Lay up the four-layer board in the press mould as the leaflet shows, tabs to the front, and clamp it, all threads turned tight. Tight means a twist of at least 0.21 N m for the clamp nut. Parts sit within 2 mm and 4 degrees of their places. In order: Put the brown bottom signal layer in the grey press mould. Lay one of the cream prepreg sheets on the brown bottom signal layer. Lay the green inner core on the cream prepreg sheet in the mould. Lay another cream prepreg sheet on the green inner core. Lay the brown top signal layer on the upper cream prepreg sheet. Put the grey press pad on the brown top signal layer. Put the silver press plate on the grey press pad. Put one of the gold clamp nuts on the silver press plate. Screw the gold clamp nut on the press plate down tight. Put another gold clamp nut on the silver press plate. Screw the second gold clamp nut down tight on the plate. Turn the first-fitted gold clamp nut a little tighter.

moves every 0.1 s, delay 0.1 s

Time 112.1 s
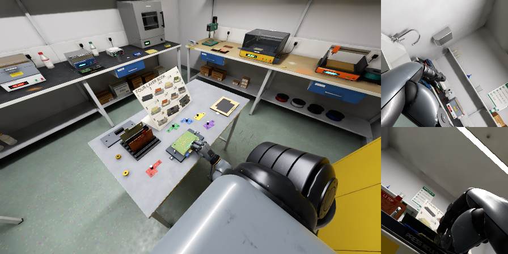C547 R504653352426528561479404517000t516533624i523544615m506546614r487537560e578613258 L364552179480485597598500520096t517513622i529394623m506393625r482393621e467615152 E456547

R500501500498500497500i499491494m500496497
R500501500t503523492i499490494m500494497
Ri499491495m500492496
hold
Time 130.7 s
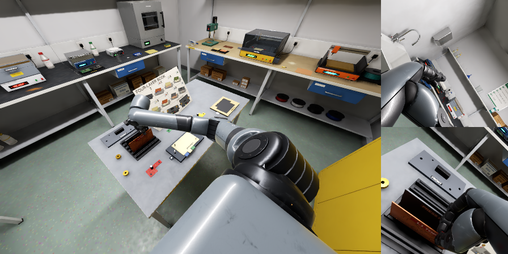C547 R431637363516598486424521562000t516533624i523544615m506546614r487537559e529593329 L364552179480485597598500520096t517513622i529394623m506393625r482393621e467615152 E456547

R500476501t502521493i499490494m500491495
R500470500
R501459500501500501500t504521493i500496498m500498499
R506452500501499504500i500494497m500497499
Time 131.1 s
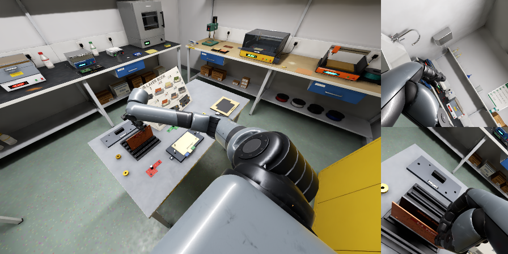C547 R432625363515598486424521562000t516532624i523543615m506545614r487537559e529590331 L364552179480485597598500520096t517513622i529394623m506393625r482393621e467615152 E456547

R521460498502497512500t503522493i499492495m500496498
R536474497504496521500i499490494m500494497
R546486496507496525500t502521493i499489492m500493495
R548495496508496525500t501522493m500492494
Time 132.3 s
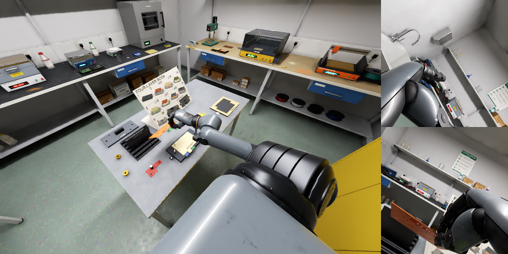C547 R481619360432568529445427542000t516532625i523543615m506545614r487537559e595596278 L364552179480485597598500520096t517513622i529394623m506393625r482393621e467615152 E456547

R544540495518508518500
R544544494518509518500
R540545494517509516500
R532543495515508513500
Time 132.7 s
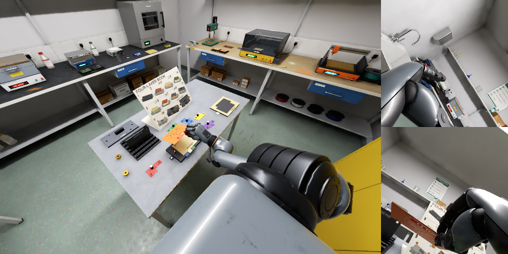C547 R500635359423537553472407525000t516532625i523543614m506545614r487537559e594599272 L364552179480485597598500520096t517513622i529394623m506393625r482393621e467615152 E456547

R521537495510506509500
R510527497505503505500
R504516498502501502500
hold
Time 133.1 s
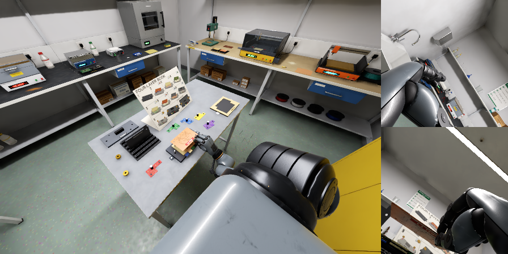C547 R508648358424520562485402513000t515532625i523543614m506545614r487537559e587606273 L364552179480485597598500520096t517513622i529394623m506393625r482393621e467615152 E456547

hold
hold
R500503500
R500506501500499500500
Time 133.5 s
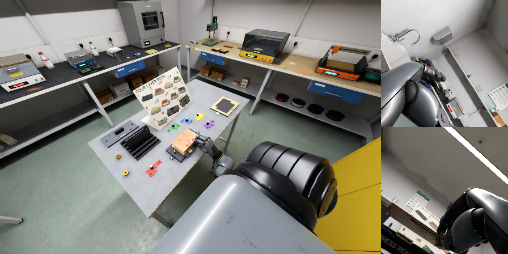C547 R508649358424520562485402513000t515532625i523543614m506545614r487537559e587607273 L364552179480485597598500520096t517513622i529394623m506393625r482393621e467615152 E456547

R500506501
R500505501
R500505500499500499500
R500504499
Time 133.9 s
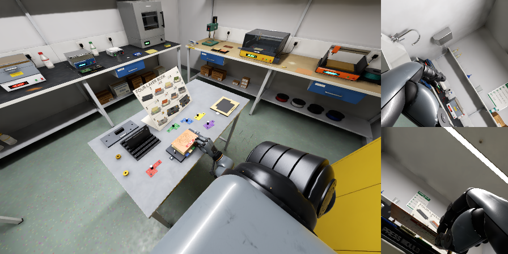C547 R508652358424520562485402513000t515532625i523543614m506545614r487537559e586607274 L364552179480485597598500520096t517513622i529394623m506393625r482393621e467615152 E456547

R500502500499500498500
R500501500498500498500
R500501500498500498500
R500502501498500497500
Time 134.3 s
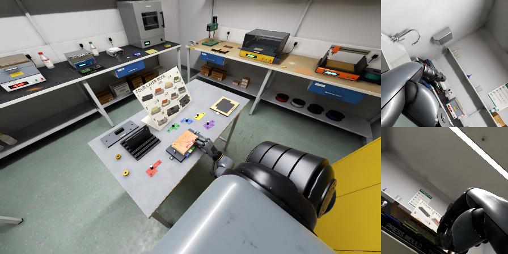C547 R508653358425524561482403515000t515532624i523543614m506545614r487537559e586607274 L364552179480485597598500520096t517513622i529394623m506393625r482393621e467615152 E456547

R500502501498500497500
R500502501498500497500t505522493i500496498m500498499
R500502501498500498500i500495497m500498498
Ri499492495m500496497
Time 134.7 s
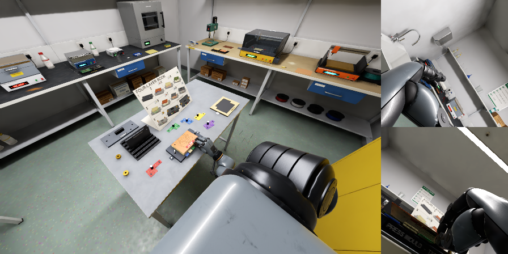C547 R508653358425528560478404518000t516533624i523544615m506546615r487537559e588606273 L364552179480485597598500520096t517513622i529394623m506393625r482393621e467615152 E456547

Ri499490493m500494496
Ri499489492m500492495
Rt503516495i499492494m500493496
R500502500t501505499i500497499m500498499
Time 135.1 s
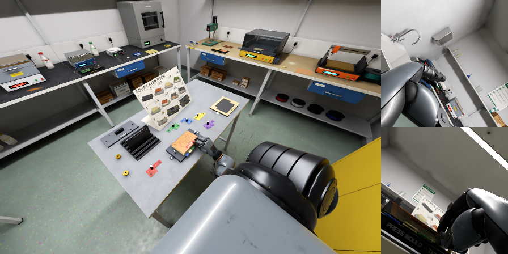C547 R508653358426529560478404519000t516533624i523544615m506546615r487537559e588606273 L364552179480485597598500520096t517513622i529394623m506393625r482393621e467615152 E456547

Rt500499500i500501500m500501500
Rt500499500i500502501m500502500
R500502500t500498500m500503501
R504502497t500497500i500501500m500502500
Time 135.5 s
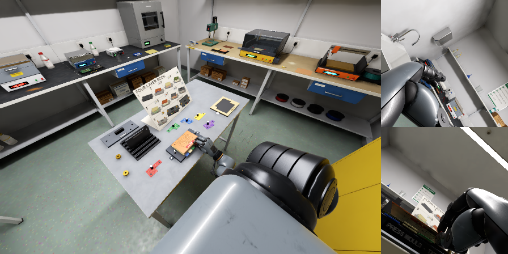C547 R508653358426529560478404518000t516533624i524546616m506547615r487537559e588606273 L364552179480485597598500520096t517513622i529394623m506393625r482393621e467615152 E456547

R508502493i500501500
R511500491t500496500
R511497491
R504486493496497497500t500499500i500499500m500499500
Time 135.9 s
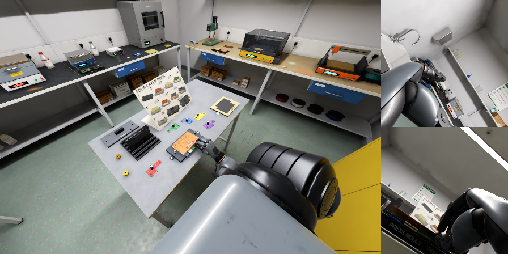C547 R511653355426529560478404519002t516530624i524547616m506549615r487537559e590603270 L364552179480485597598500520096t517513622i529394623m506393625r482393621e467615152 E456547

R492474496491494493500t500501500i500498499m500498500
R476465504487493490500t501500500i500500502m500501503r500501502
R462460511484492487500i501507505m500507506r500501504
R454460514483491485500t500500499i501511506m500511507r500501504
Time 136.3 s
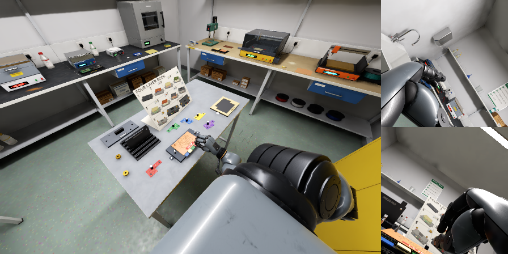C547 R505642355425546548465411530001t517530624i524547617m506549616r487538560e599593271 L364552179480485597598500520096t517513622i529394623m506393625r482393621e467615152 E456547

R451463515482492484500t500501500i501512506m500510506r500502504
R448466516483494482500t500501500i501509504m500507504r500502504
R446469517483495480500t500501500m500504503
R444475517484497479500i500503501m500503501
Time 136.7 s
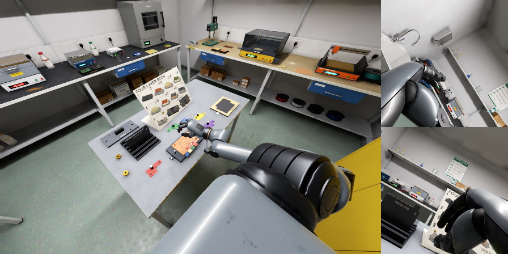C547 R482627360437574523440434546013t517530624i525560624m506560624r487540566e594595287 L364552179480485597598500520096t517513622i529394623m506393625r482393621e467615152 E456547

R444481517485498478500
R444485517487500477500
R445490518489501476500e434498564
R446496517490502476500e423499552
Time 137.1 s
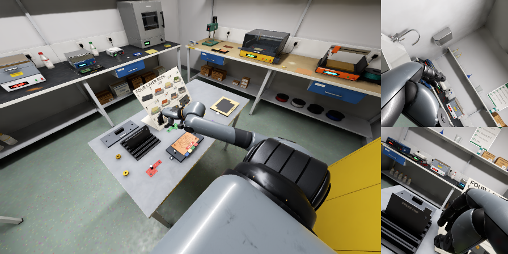C547 R459621366465594503422469555014t517531624i525562624m506562624r487540567e570597315 L364552179480485597598500520096t517513622i529394623m506393625r482393621e467615152 E456547

R444499515491503475500e415492545
R447505513493503476500
R452508512494503478500
R464512509496503483500
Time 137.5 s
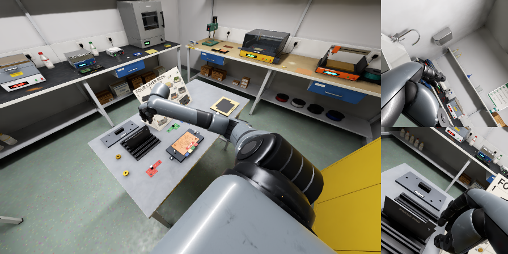C547 R437622372501599489420507559014t517531624i525562624m506562624r487540567e534591331 L364553179480485597598500520096t517513622i529394623m506393625r482393621e468615152 E456547

R478514506498502489500
R491511503500501495500
R498505501
hold
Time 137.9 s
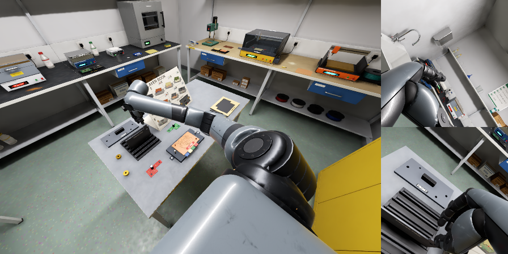C547 R429627374516598486423521561014t517531624i525562624m506562624r487540567e523588331 L364553179480485597598500520096t517513622i529394623m506393625r482393621e468615152 E456547

hold
R499500500500500500500t500494500i499494500m500494500r500497495
Rt500488500i499486495m500487494r500498494
Rm500487494
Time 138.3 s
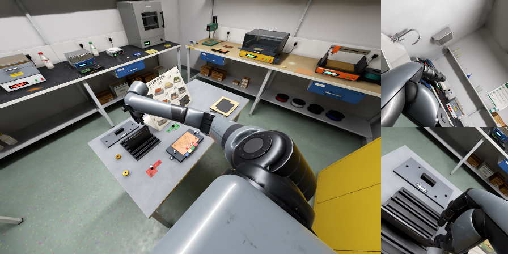C547 R428627374515598486423521561014t517529624i525560625m506560624r487539564e522588331 L364553179480485597598500520096t517513622i529394623m506393625r482393621e467615152 E456547

Ri499490495m500488493r500499496
Ri499493496m500492494
Ri500494496m500495495
hold
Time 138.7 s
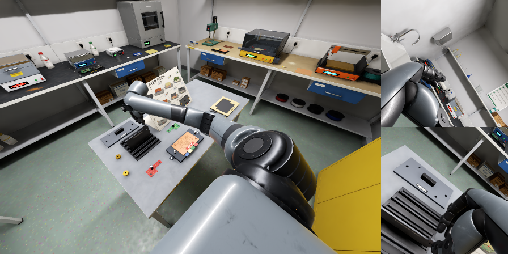C547 R428627374515598486423521561009t517519624i523545618m506545616r487537559e522588331 L364552179480485597598500520096t517513622i529394623m506393625r482393621e467615152 E456547

Ri500497497
Ri500498497
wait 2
R501509501
R502517501500501500500
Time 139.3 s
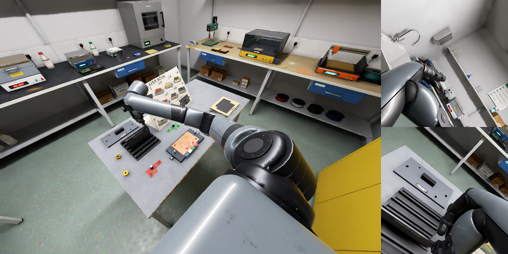C547 R428627374515598486423520561006t517519624i523541613m506544613r487537559e522588331 L364552179480485597598500520096t517513622i529394623m506393625r482393621e467615152 E456547

R502520500
R501518500
R503514499
R504509497
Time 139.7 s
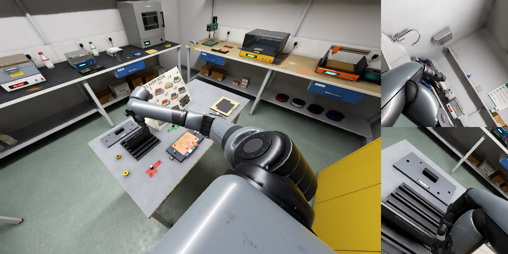C547 R429636374515598486424521562006t517519624i523541613m506544613r487537559e523591329 L364552179480485597598500520096t517513622i529394623m506393625r482393621e467615152 E456547

R503505498
hold
Ri500499500
R500500500
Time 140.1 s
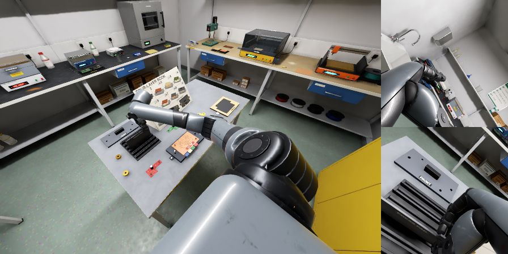C547 R430637374515598486424521562007t517519624i523541613m506544613r487537559e524592329 L364553179480485597598500520096t517513622i529394623m506393625r482393621e467615152 E456547

Rt500514500
Rt501520498
Rt501521498
Rt502523495
Rt502525493i500497498
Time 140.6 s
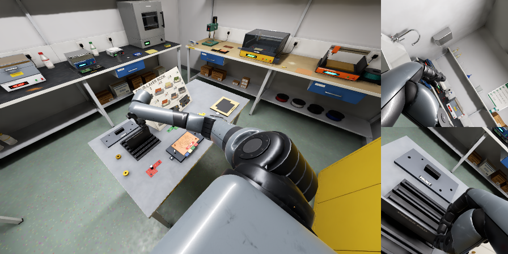C547 R430637374515598486424521562000t517530624i523543615m506544614r487537559e524592329 L364552179480485597598500520096t517513622i529394623m506393625r482393621e467615152 E456547

Rt501525492i500495496m500498499
Ri499492494m500496498
Rt501524492i499489493m500493497
Ri499490493m500491495
hold
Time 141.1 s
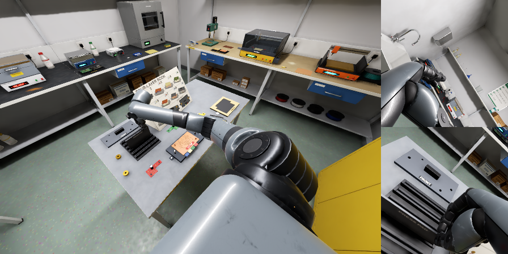C547 R430637374515598486424521562000t516532624i523544615m506546615r487537559e524592329 L364553179480485597598500520096t517513622i529394623m506393625r482393621e467615152 E456547

hold
R500493500
R500483500
R500473501501500501500
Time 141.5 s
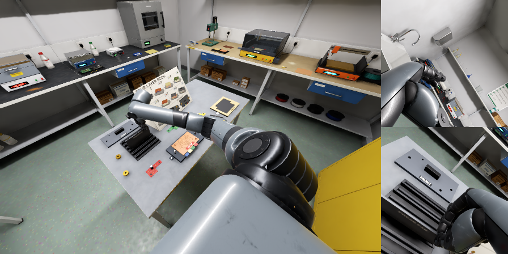C547 R430635373515598486424521562000t516531625i523543614m506545615r487537559e524591330 L364552179480485597598500520096t517513622i529394623m506393625r482393621e467615152 E456547

R504467501502500503500
R515462503507500509500
R528460506513500516500
R538466505516500520500
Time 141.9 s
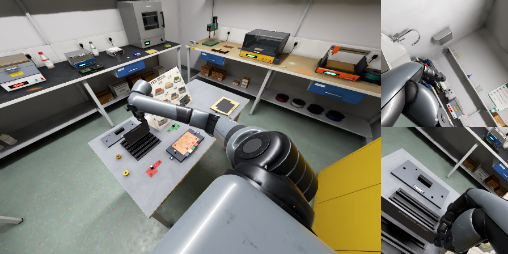C547 R434620375506600494423508563000t516531625i523543614m506545615r487537559e537591331 L364553179480485597598500520096t517513622i529394623m506393625r482393621e468615152 E456547

R543474503517500522500
R544485500517500522500
R546494498518500522500
R549503494518500522500
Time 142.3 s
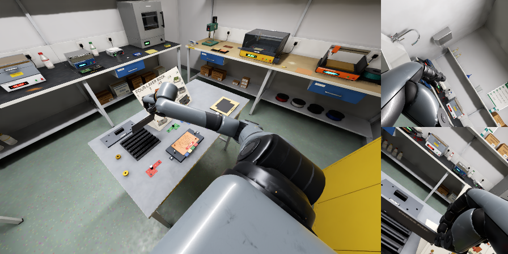C547 R452610377473594521427466560000t516531625i523543614m506545615r487537559e566597317 L364552179481485597598500520096t517513622i529394623m506393625r482393621e467615152 E456547

R551511491517500522500
R555521489518500522500
R557529487518500521500
R557537485517500520500
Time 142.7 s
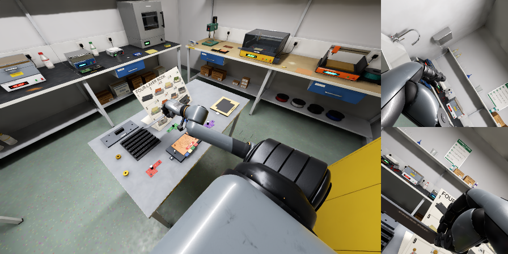C547 R474615374445572543445430546000t515531625i523543614m506545615r487537559e582609282 L364552179481485597598500520096t517513622i529394623m506393625r482393621e467615152 E456547

R553540484516500519500
R551543483514500518500
R550545484513500517500
R546546485512500516500
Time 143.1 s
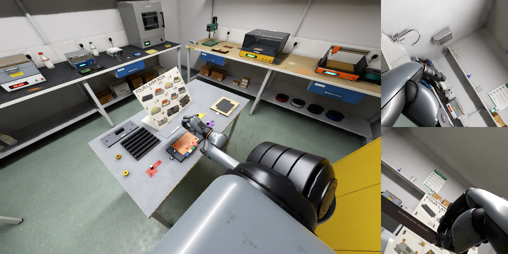C547 R497630368430542557467409527000t515531625i523543614m506545615r487537559e581611261 L364553179480485597598500520096t517513622i529394623m506393625r482393621e467615152 E456547

R540543487511500514500
R528537490508500509500
R514528495504500505500
R505517498
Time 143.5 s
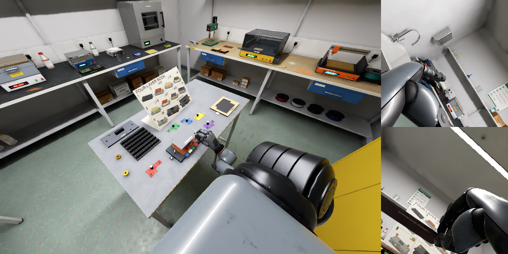C547 R512646363425521562483402513000t515531625i523543614m506545615r487537559e576615264 L364552179480485597598500520096t517513622i529394623m506393625r482393621e467615152 E456547

hold
hold
hold
R501502499499500499500
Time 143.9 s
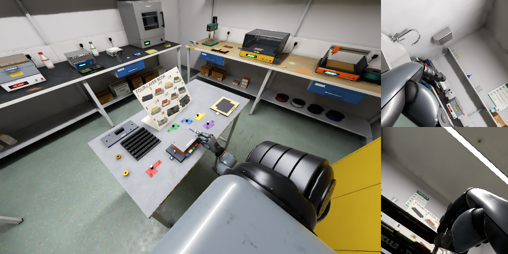C547 R512649363424520562485402513000t515531625i523543614m506545615r487537559e576615265 L364552179480485597598500520096t517513622i529394623m506393625r482393621e467615152 E456547

R501505499
R500506499
R500504500
R500504500499500499500
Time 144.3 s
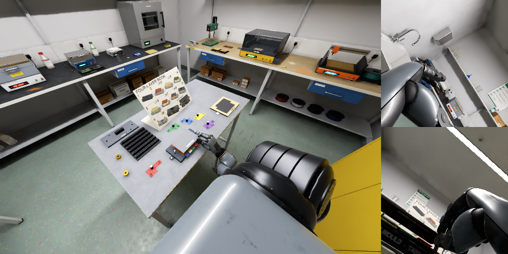C547 R513651363424521562484402513000t515531625i523543614m506545615r487537559e575615265 L364552179480485597598500520096t517513622i529394623m506393625r482393621e467615152 E456547

R500503500
R500502500498500499500
R500501500498500498500t505524492i500497499m500498498
R500500500498500497500i500495498m500498497
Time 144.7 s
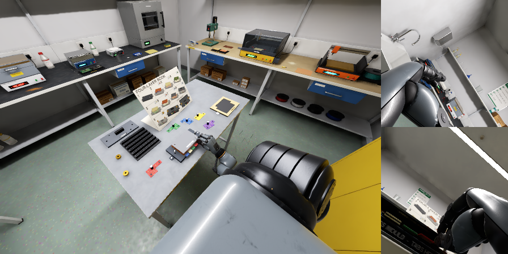C547 R513652363425524562482403516000t515531625i523543614m506545615r487537559e576615265 L364552179480485597598500520096t517513622i529394623m506393625r482393621e467615152 E456547

R500500500498500497500i499492497m500496496
R499500500498500498500m500493494
R499500500498500498500i499490494m500491493
Ri499489492m500490493
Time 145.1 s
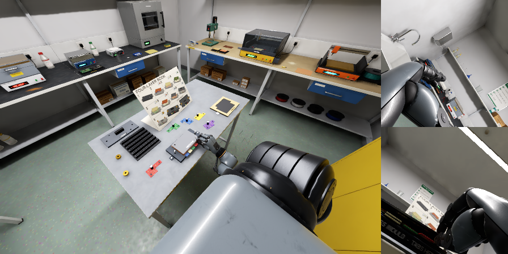C547 R512652363426529561478404518000t516532624i523543616m506547615r487537559e578614264 L364552179480485597598500520096t517513622i529394623m506393625r482393621e467615152 E456547

hold
hold
R500501500t502512497i500499499m500499500
Rt500501500i500500501m500501500
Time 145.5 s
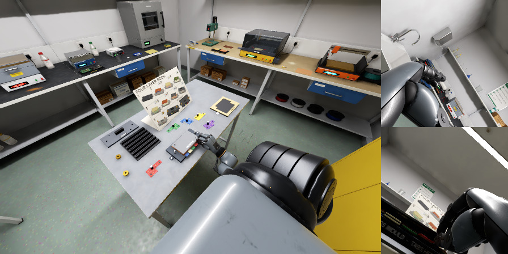C547 R512652363426529560477404519000t516531625i523543615m506546614r487537559e578614264 L364552179480485597598500520096t517513622i529394623m506393625r482393621e467615152 E456547

Rt500499500i500501500
R500501499t500498500i500501500m500502500
R504501496t500497500i500501500m500502500
R509501493
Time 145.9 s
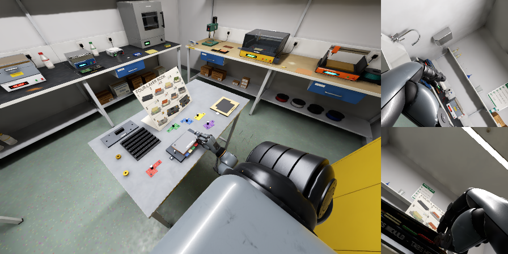C547 R513652363426529561478404519000t516531624i524546616m506548615r487537559e578613263 L364553179480485597598500520096t517513622i529394623m506393625r482393621e467615152 E456547

R513500490
R514494489499499499500m500499500
R508477495496495492500
R499460503492491485500t500499500i500502502m500502503r500501502
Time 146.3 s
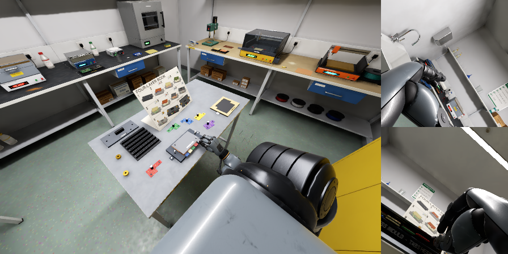C547 R518651359426533559475405521002t516528625i524546616m506548615r487537559e585608259 L364552179480485597598500520096t517513622i529394623m506393625r482393621e467615152 E456547

R490449510489488481500t501501499i501508505m500507506r500501504
R484445514488486480500t501502499i501511506m500510507r500502506
R485455513491488484500i501511505m500510506
R489469510494492489500t500502500i501508504m500507504r500502504
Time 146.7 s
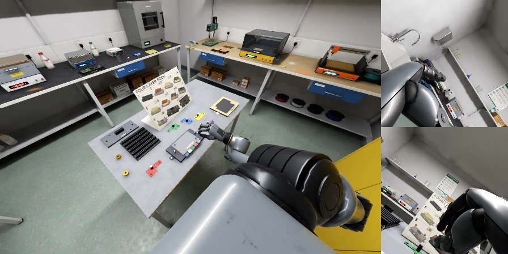C547 R513629362430561537445421526009t517530624i524555622m506556621r487539564e603587272 L364552179480485597598500520096t517513622i529394623m506393625r482393621e467615152 E456547

R494483505497496494500t500501500i500505502m500505502
R498494501499499498500i500503501
hold
hold
